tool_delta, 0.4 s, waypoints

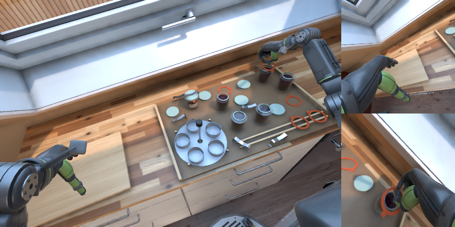R 385 602 767, -10 99 13, -56 -16 82, 0, tips 17 35 106, 19 53 107, 7 44 67, -10 41 60, -21 40 54. L -319 414 171, 0 100 0, 53 0 -85, 96, tips 15 12 123, 21 -106 124, 4 -106 125, -13 -107 122, -28 -104 102. Base. Camera 720, -12 77 63, 99 16 0

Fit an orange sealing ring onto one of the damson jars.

R495501520500500500501t500502499i500498499m500500500r500500500l500500501 L499500501500500500500t500500500 B500499500
